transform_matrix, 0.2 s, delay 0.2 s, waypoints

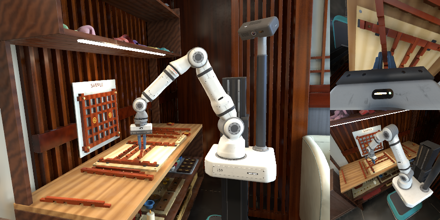R 258 -429 76, 1 0 -100, 40 -91 1, 13. Base. Camera 1335 142 455, -92 -37 -15, -37 93 -5
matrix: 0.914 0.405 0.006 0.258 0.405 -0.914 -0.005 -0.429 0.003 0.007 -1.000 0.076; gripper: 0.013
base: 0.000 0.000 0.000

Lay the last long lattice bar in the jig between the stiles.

matrix: 0.991 0.134 0.003 0.199 0.135 -0.991 -0.004 -0.425 0.003 0.005 -1.000 0.076; gripper: 0.000
